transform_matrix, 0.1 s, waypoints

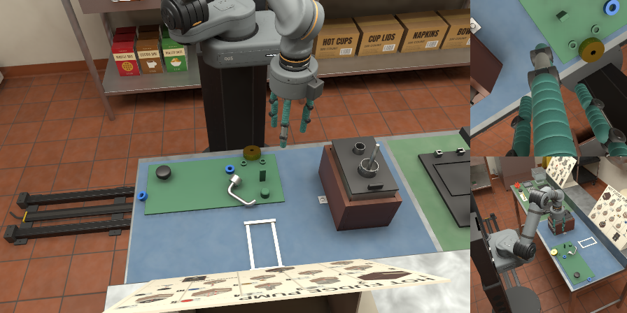R 452 99 938, 0 0 -100, 14 -99 0, 70. Base. Camera 1081 -63 1571, -66 3 -75, 8 100 -3
matrix: 0.990 0.145 0.000 0.452 0.145 -0.989 -0.003 0.099 0.000 0.003 -1.000 0.938; gripper: 0.070
base: 0.000 0.000 0.000

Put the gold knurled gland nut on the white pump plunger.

matrix: 0.975 0.223 0.000 0.437 0.223 -0.975 0.005 0.081 0.001 -0.005 -1.000 0.921
